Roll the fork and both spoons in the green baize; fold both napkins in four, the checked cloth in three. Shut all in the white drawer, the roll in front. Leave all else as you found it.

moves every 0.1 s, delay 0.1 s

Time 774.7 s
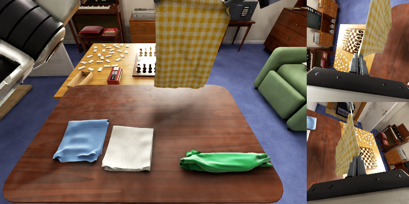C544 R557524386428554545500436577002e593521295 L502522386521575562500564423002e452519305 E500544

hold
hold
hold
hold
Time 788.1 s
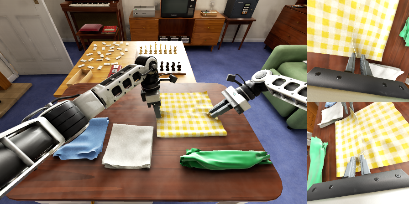C546 R559615343429569485500521598014e604554283 L505615342521595479500479402015e448567297 E500546

R500500502501500500500 L500500502501500500500
R501500504 L500500504
R501500506502500500500 L500500507502500500500
R501500508503500500500 L500500509503500500500
R501500509504500500500 L500500510504500500500
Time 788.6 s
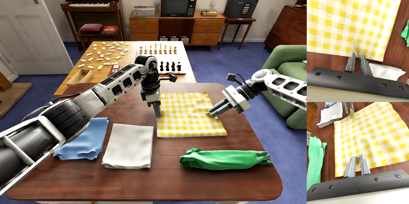C546 R560615344429569486500519598014e604554284 L505615344521596481500480402015e448566298 E500546

R502499509504500500500 L500500510504500500500
R503497509505500499500 L500497509505500500500
R504494509507500499500 L499494509507500500500
R504492508508500498500 L498492509508500500500
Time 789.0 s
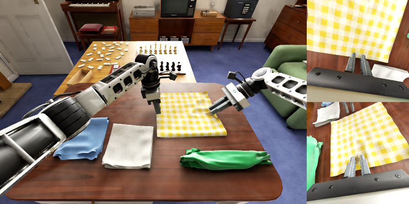C546 R561615348430570490499513599014e602554285 L505615348521597487500487401015e449565298 E500546

R505491507508500498500 L499491507508500500500
R503492506506500498500 L500493505506500500500
R503495504504500499500 L499496504504500500500
R501498502 L500498502502500500500
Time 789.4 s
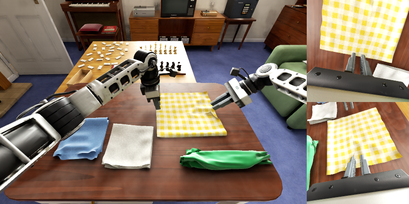C546 R562611352432573499500501600014e606552283 L504611351521598498500498400015e445565298 E500546

R500500500501500500500 L500499501
hold
hold
R500500501499501499519 L500499500501501500519
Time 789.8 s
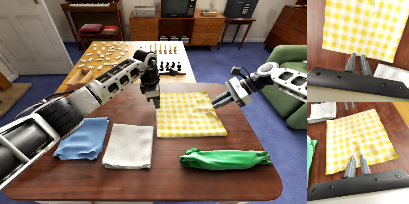C546 R562610352432573500499500600014e606552282 L504611352521598499500499400015e445565298 E500546

R501499502499503498500 L500498501503504501500
R501497504498506497500 L500498503505507502500
R501496505497509496500 L500497505506509502500
R501495507497511495500 L499496506507512503500
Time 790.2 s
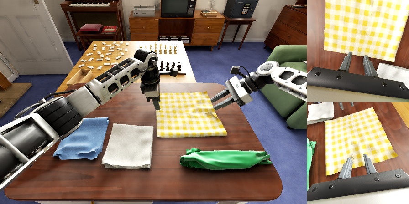C546 R563610353434575502504502600033e606551282 L504610352520598502494504400034e445565299 E500546

R502494508496513494500 L499495507509514504500
R502494508496513494500 L500494507510514504500
R501494508496513494500e502488502 L500494507510514504500
R502495507496513493500 L500494507509515503500
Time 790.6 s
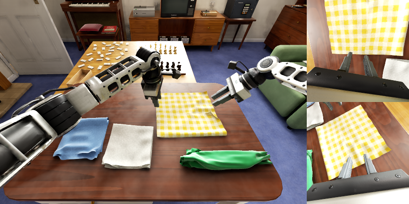C546 R563607356442581509525507597033e608546282 L504608356515598513472517405034e443562300 E500546

R502494507496513493500 L500495507509515503500
R502495507496513494500 L500495508509514504500
R501495508496514494500 L500495508509514505500
R501497509497515495500 L500497508508515505500
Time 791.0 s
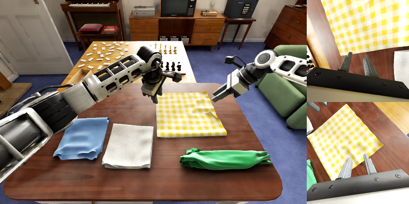C546 R564605359452586514542509590033e608543283 L504606358514597522454526415034e442561300 E500546

R500499510498515496500 L500500509507515506500
R500502510498516497500 L501502510506514507500
R499504512499517498500 L501503510506514508500
R499505512500517498500 L501503510506514508500
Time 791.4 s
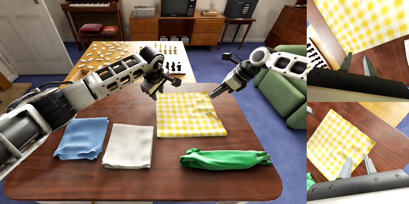C546 R564605364462590522565509576033e607541285 L504606363510595530432529433034e443559301 E500546

R499504512500518498500 L500504510505514509500
R499504511500518497500e494495507 L501504510505514509500
R499505511500517497500e493495507 L501504510506514508500
R499504511500517498500e492496508 L501504510506515508500
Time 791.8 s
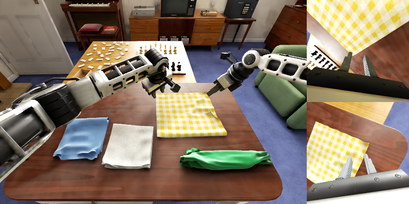C546 R564607369473591530583506556033e604540287 L504608367505593536416523452034e446557302 E500546

R500505511499518498500e491497508 L500504511505515509500
R500504512500518498500e490497509 L501504511505514509500
R500504511500518498500 L501504510506514508500
R500504510500518498500 L501503510506514508500
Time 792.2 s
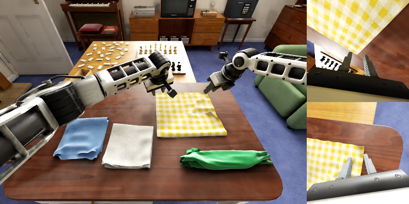C546 R564608373483592535593504536033e601539290 L505609371502591541406515470034e448555302 E500546

R499504510499517498500 L501504511505514508500
R500504510499515498500 L501504510505513508500
R500503508500513498500 L501503508504510506500
R500502505500510498500 L501502505503507504500
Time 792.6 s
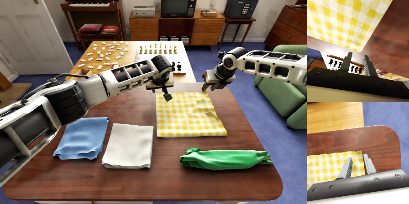C546 R563610378494593537599502511033e595539294 L505610376500587549400505492034e450555302 E500546

R500501503500506499500 L500501503502505503500
R500501502500503500500
L500500501
hold
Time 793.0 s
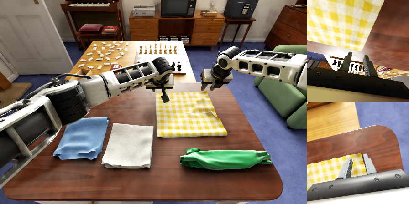C546 R564611379500593537600500500033e592539296 L505611377500586551400500500034e451555302 E500546

hold
hold
R500502500 L500502501
R500505501 L500505502
R500510502 L500509503
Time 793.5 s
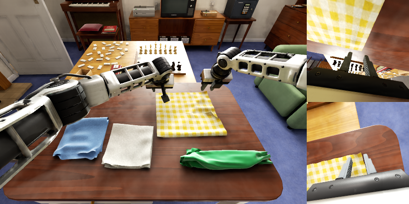C546 R563611379500593537600500500033e592539296 L505611378500586551400501500034e452555302 E500546

R500512502 L500512504
R500512501 L501512504
R500510501 L501510503
R500508501 L500507502
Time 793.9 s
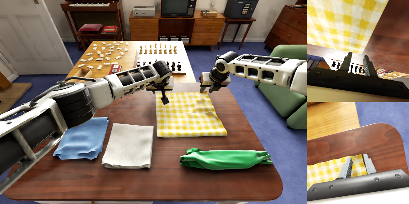C546 R563616380500593537600500500033e590542297 L506616379500586551400500499034e455556301 E500546

R500507500 L500506500500501499500
R500505500 L500504500
L500503500500500500500
hold
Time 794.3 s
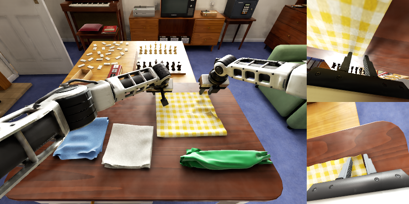C546 R563618380500593537600500500033e590544297 L506618380501586551400501500034e456557301 E500546

hold
hold
R500502500500500500496 L500502500500500500496
hold
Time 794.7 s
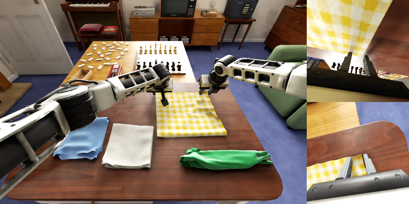C546 R563618380500593538600500500032e590544297 L506618380501586551400501500032e456557301 E500546

R501502500500500500496 L499502500500500500496
hold
R501502500499500500496 L499502500499500501496
hold
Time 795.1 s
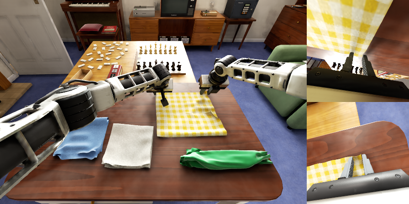C546 R563618380499593538600501501022e590544297 L506618380502586552400502501022e455557301 E500546

R501502500500500500496 L499502500500499500496
hold
R502502500500500499496 L499502500500500501496
hold
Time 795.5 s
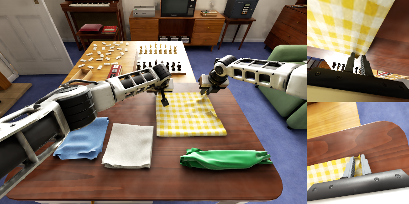C546 R563618381499593538600501501014e590544297 L506618380501586552400501500015e456557301 E500546

R502502500500500500496 L499503500499500500496
hold
R502502500499500500497 L498503500499499500497
hold
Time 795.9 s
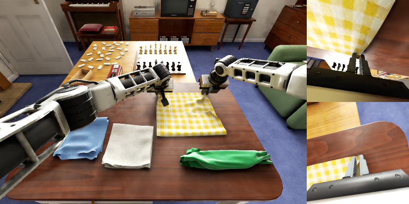C546 R563618381499593538600501501006e590544297 L506618380502586551400502500007e456557301 E500546

R500502500500500499497 L498502500500500501497
hold
L498503501
hold
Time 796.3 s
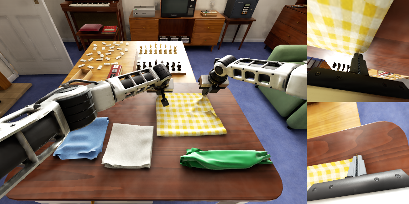C546 R563618381499593538600501501002e590544297 L506618380501586552400501501002e456557301 E500546

hold
R503502499499501500506
hold
hold
R502502500
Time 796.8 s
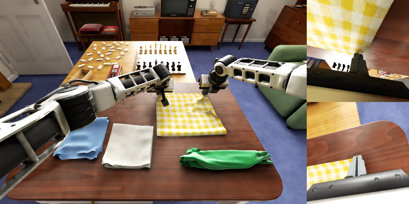C546 R563618380499593537600501501002e590544297 L506618380501586552400501501002e456557301 E500546

R502502500500500499500
hold
hold
R502501500500499500500 L498501500499501501500
R502499499500497499500 L499499499499502501500
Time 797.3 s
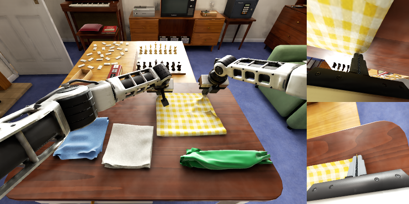C546 R563618380499593538600501501002e590544297 L506618380501586552400501501002e456557301 E500546

R501495498500494499500 L499496499499505502500
R500491497500492499500e506492498 L500492498499508502500
R500488496500490498500 L501489496498510503500
R500488495500488498500 L500488496498511503500
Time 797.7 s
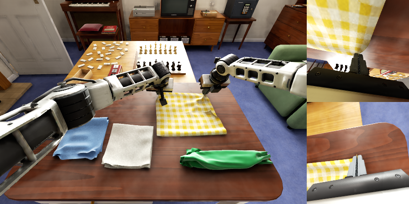C546 R562616379496593538599500511002e592541296 L507616379504587550401499510002e453556302 E500546

R500488495501486499500 L501488495499513503500
R500488494502485499500 L500489494500514503500
R501488493502484498500 L500489492500515504500
R501489492502484498500 L499489492501516504500
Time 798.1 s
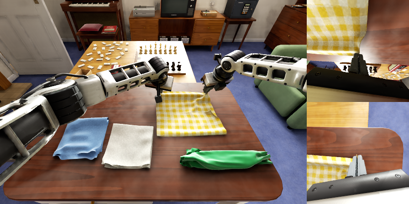C546 R562611377490592538595497531003e597539293 L507611376510588547405495530002e447554303 E500546

R501489491502483498500 L499490492502516503500
R501490490502483498500 L499490491502517503500
R501490490503483498500 L500490490502517503500
R501490491503483499500e512494490 L499490490502517504500
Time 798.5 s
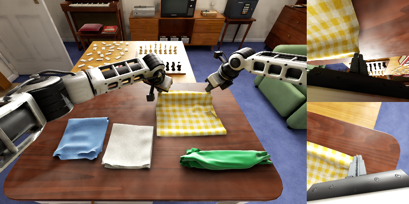C546 R562607373484591538586494551002e601538290 L507607373517587546414490549002e441553303 E500546

R501490491503483499500 L499491490502516504500
R502491490503483498500 L499491491503516503500
R502492489504484498500 L498492490503516503500
R502492489505484498500 L498493489504516503500
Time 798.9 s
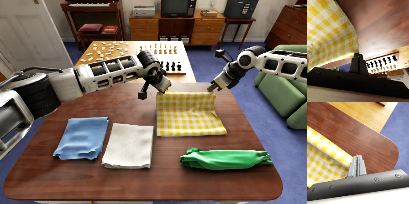C546 R562602369476590537568489572002e607536285 L507602368525586545431483570002e433551303 E500546

R500494488505484498500 L500494488505516503500
R501495488506484498500 L500495488505516503500
R501495488506484499500 L499495488504516502500
R501494488506484499500 L499494488504516502500
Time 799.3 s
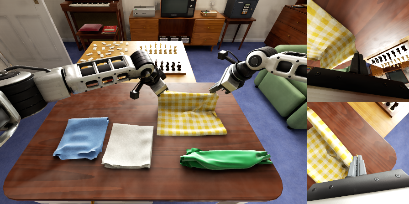C546 R562600364469587538549480585002e612537279 L507600362532584544451475583002e427550302 E500546

R501494488506484498500 L498494489505516503500
R502495488506484498500 L498495489505515503500
R503496486506485498500 L498496487505514503500
R503497485506486498500 L498497485505513503500
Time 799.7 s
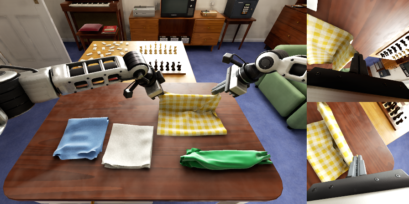C546 R562597358461584538527471592002e616537274 L508597357540582541472468590002e421549301 E500546

R503499483506488498500e510498484 L497499484504512503500
R503501481506489498500e510496484 L497501482504510502500
R503503478505490498500 L497503480504509502500
R503503478505492499500 L497505478504508502500
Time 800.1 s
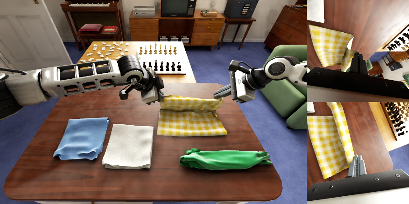C546 R562597351456581538510462592002e620537267 L508597349545580539489461591002e416549299 E500546

R503504478505493499500 L498505479503506502500
R503507479504494499500 L497507480503505502500
R503509480503497499500 L497509482
R503510481502499499500 L498510483502501501500
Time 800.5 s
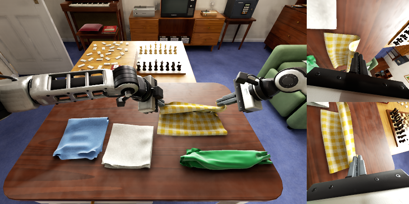C546 R562599342452579539501457590002e623537261 L508598341548579539498456590002e413550297 E500546

R503511482502499499500 L498511483
R503511484 L497512483501499501500
R503512485501500499500 L497512485501499501500
R503512485501501499500 L497512487501499501500
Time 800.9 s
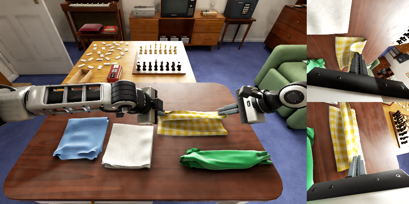C546 R562603334452578540499454589002e626537254 L508603333548578540500454589002e411555295 E500546

R503512487501501499500 L497512489501499501500
R503512489 L498512490501499501500
R503512490 L498512491501499501500
R503511490501500499500 L498512491501499501500
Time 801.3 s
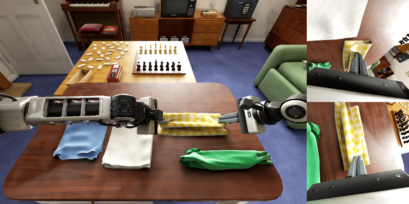C546 R562608329452577542500452588002e627538251 L508608327548577542500453588002e410559293 E500546

R503510491 L497510492501499501500
R503509492501501499500 L497509493501499501500
R503507494 L498508495501499501500
R503506495 L498507496501499501500
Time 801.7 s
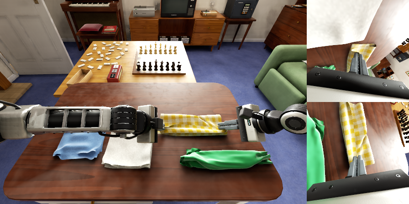C546 R562612325452577543500451587002e627538250 L508612324548577543500451587002e410561291 E500546

R503505497501500499500 L498505497
R503504498 L497503499
hold
hold
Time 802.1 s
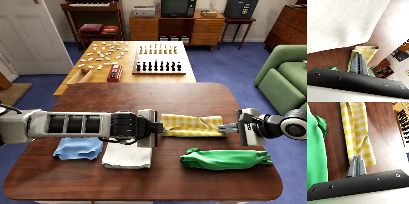C546 R562614324452576544499450586002e627539249 L508613323548576543500450587002e410563290 E500546

hold
R503499500 L498499501
R503496501499501500500 L498497502
R503492502 L499493503499499500500
R502489503498500500500 L499489504499500500500
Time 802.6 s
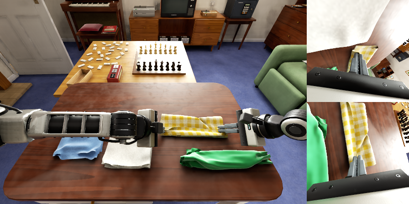C546 R562613324452576544500450587002e627538249 L508613323548576543500451587002e410563291 E500546

R501486504498499501500 L499485505499500499500
R500484505498499501500 L499484506498500499500
R500484508498500501500 L500485508e500485506
R500485511498500500500 L500485511498500500500e501486506
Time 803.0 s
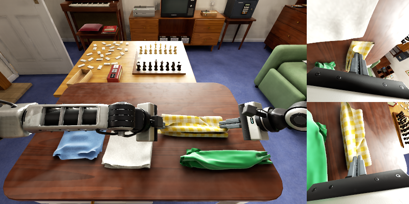C546 R561606326450576541499452588002e627537249 L508606325550576541500453588002e409557293 E500546

R501488514497500500500 L500487514497500500500e501487506
R500489516497500500500 L500488517497500500500
R500489518497500500500 L500488519498499500500
R501489519497500500500 L500489519497499500500
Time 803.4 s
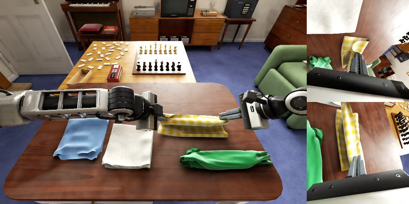C546 R561601332450578538499456590002e626537254 L508601331550578538500456590002e410553295 E500546

R501490519497500500500 L499491519497500500500
R500492519497500500500 L499492520497500500500
R500494520497500500500e493499518 L499495521497500500500
R501497520497500499500e492498519 L500496521497500500500
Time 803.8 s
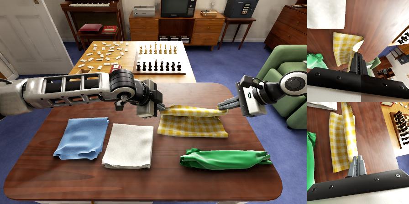C546 R561598339449579535500460592002e624538259 L508598338550579535500460592002e412550297 E500546

R501499521497500499500e491500519 L500498521496500500500
R500500521496500500500e489502521 L499500521496500500500
R500500521496500500500e489502519 L499500521496500500500
R500500521497500500500e488501520 L499501521497500501500
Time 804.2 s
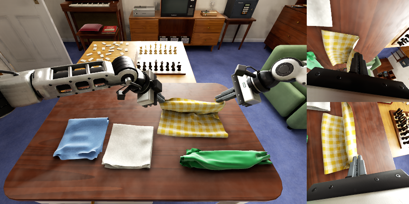C546 R561597349449581529499466594002e618538270 L508597348551581530500466594002e416548299 E500546

R501502519497500499500 L500502520497500501500
R501504518497500499500 L500504518497499500500
R500506517497500500500 L499506517497499500500
R500508516497500500500 L499508516497500500500
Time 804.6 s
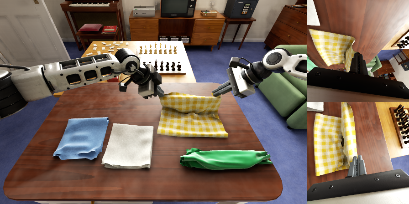C546 R561598357450582526499469595002e614538276 L508598356551582526500470595002e421548301 E500546

R501508515497501500500 L500508515497500500500
R501508514497501500500 L500508514
R500508513498500499500 L499507514498500501500
R500507511 L499507512
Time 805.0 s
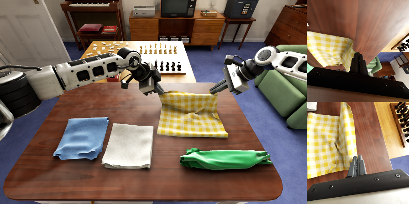C546 R561601363449583523500474597002e608541283 L508601362551583523500474597002e426550302 E500546

R500504508499500500500 L500505508499500500500
R501502505499500500500 L500503504
L499501502
hold
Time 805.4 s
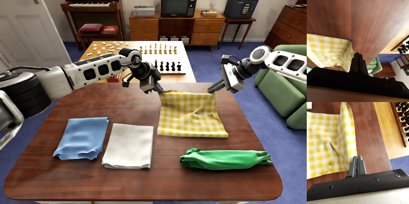C546 R561603367450584521500476597002e604542287 L508603366551584521500476597002e430551303 E500546

R500500500
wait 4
R500500499 L499500499
R498501498 L498501499
R497502497501500500500 L496502497
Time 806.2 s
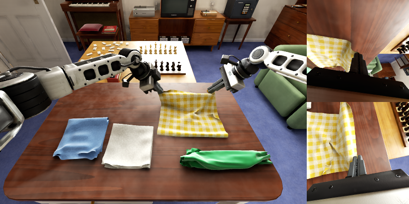C546 R561603367450584521500476597002e604542287 L508603366551584521500476597002e430551303 E500546

R496503496502500500500 L494503495502500500500
R495502493502500500500 L494502493503500500500
R495502490502500500500 L494502491503500501500
R496501488503500500500 L495501488503500501500
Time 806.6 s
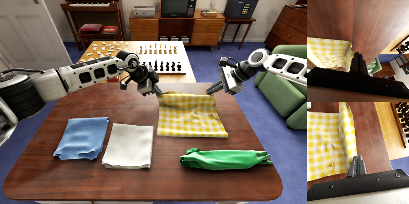C546 R559604365450583523500473596002e606543285 L506604364551583523500473596002e426551302 E500546

R497501486503500500500 L497500486503500500500
R499500484503500500500 L498500484503500500500
R500499482503500500500e514495484 L499500483503500500500
R500500482504500500500e513494485 L499500483503500500500
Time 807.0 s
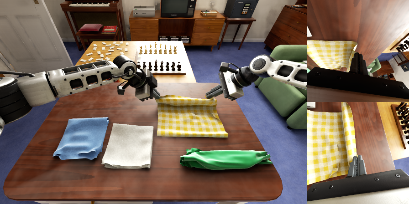C546 R558605359450582527500469595002e611542280 L504605358550582527500469595002e420551300 E500546

R500500483504500500500 L499501483503500500500
R500502483503500500500 L499502483503500500500
R500502483503499500500 L500502483503500500500
R500503483503499500500 L500503483503500501500
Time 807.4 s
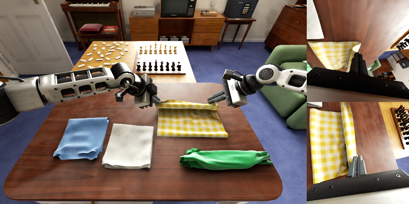C546 R558605352450581531500464593002e617541273 L504605351551580531499464593002e415552297 E500546

R501503484503500500500 L500503484503500501500
R501504484503500500500 L499504485503500500500
R500505485503500500500 L499505485503500500500
R500506486503500500500 L500506485503500500500e494503496
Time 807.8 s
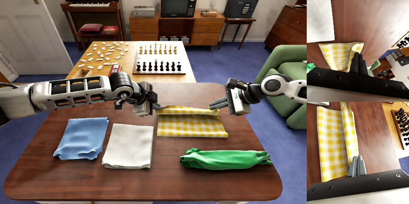C546 R558606345450579535500459591002e620540266 L504606344550579535500460591002e411554295 E500546

R501506486503500499500 L500505486503500500500
R501506486503500500500 L500505487504500500500
R500506487504500500500 L499506487504500501500
R500506488504500500500 L499507488503500501500
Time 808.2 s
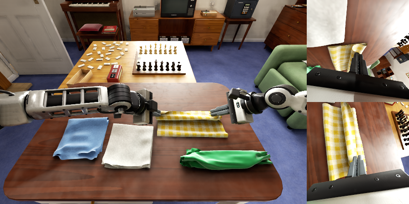C546 R558609338450577539500454589002e623541260 L504609337551577540499454589002e409557293 E500546

R500506489503500500500 L500507489503500500500
R501506490503500500500 L500507490503500500500
R501506490504500500500 L500506490503500500500
R501506491504500499500 L499505491504500500500
